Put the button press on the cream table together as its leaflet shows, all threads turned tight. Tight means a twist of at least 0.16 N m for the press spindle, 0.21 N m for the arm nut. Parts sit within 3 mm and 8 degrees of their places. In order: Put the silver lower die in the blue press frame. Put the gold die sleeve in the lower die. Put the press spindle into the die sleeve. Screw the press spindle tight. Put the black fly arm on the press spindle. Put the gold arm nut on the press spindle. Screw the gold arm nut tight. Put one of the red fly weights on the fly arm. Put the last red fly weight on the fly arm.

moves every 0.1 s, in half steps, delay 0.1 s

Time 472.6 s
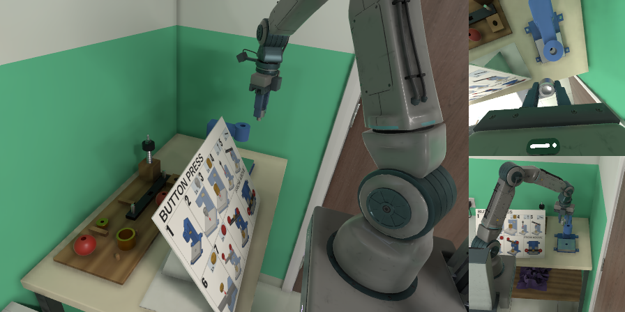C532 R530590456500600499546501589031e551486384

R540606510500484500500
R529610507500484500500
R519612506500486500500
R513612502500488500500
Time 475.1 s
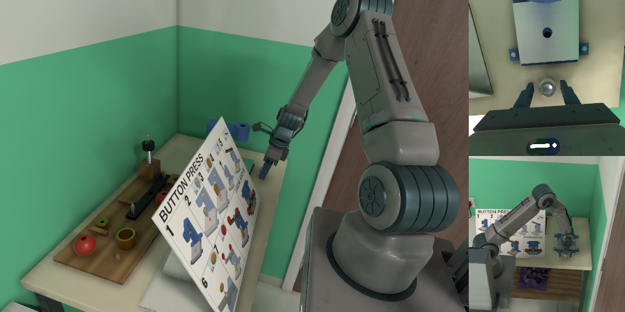C532 R540645459475597507527500596054e567510417

R497496499513500545500
R497496499514500547500
R497494499514500551500
R498490501514500551500
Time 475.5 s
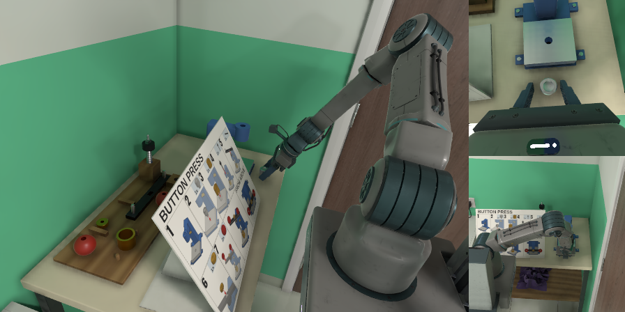C532 R539644459447583515528500596054e606520420

R501490502511500542500
R498492501508500527500
R498498501505500513500
hold
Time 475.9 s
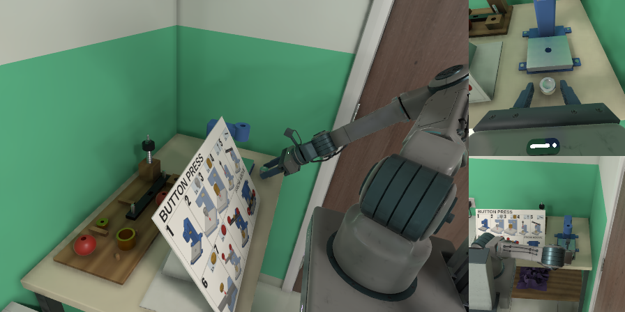C532 R540642460429567520528500596054e635542414

hold
hold
hold
R499496503
R500494504
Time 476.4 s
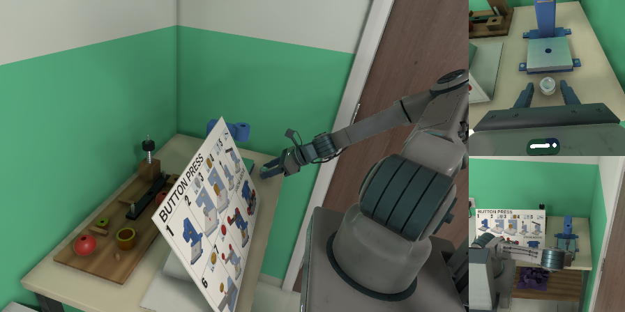C532 R540643460428566521528500596054e637544413

R499494503
hold
hold
hold
R500500500500500500460
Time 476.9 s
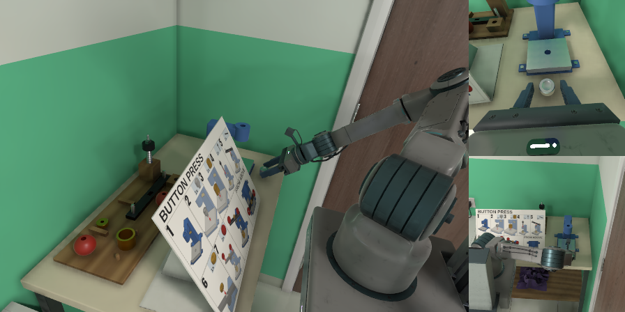C532 R540642460428566521528500596054e637543413

R500500500500500500460
R500500500500500500461
hold
R500488500
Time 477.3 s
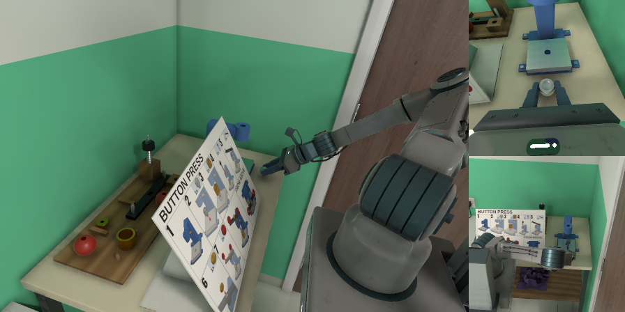C532 R540642460428566521528500596031e637543413

R500468500
R484448504
R454436511
R424452519
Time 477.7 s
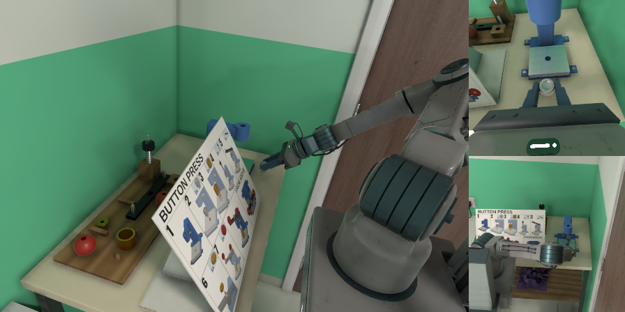C532 R538634461428566521528500596031e635538412

R410484524
R418508522
R442516515
R469512506
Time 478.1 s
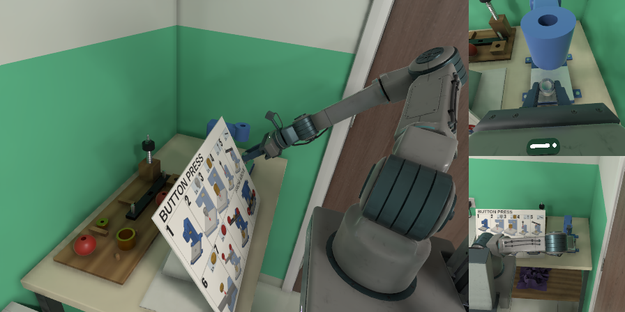C532 R521632465428566521527500596031e623534419

R489504501
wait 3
R500500500
hold
hold
R500498500
